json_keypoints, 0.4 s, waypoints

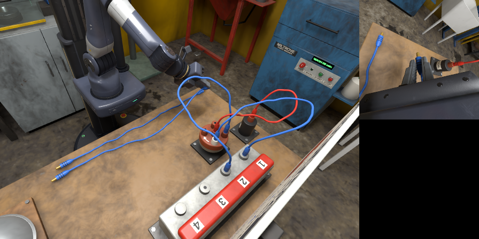R 487 237 144, 34 70 -63, 64 32 70, 14. Base. Camera 886 -295 661, -47 48 -74, 66 75 7
{"arm": {"points": [446.5, 153.0, 219.1, 476.2, 231.7, 131.8, 498.1, 242.6, 155.9]}, "base": [0.0, 0.0, 0.000]}

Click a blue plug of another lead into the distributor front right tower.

{"arm": {"points": [464.9, 111.9, 246.5, 516.4, 176.3, 158.7, 523.3, 188.2, 173.9]}, "base": [-0.1, 0.0, 0.000]}
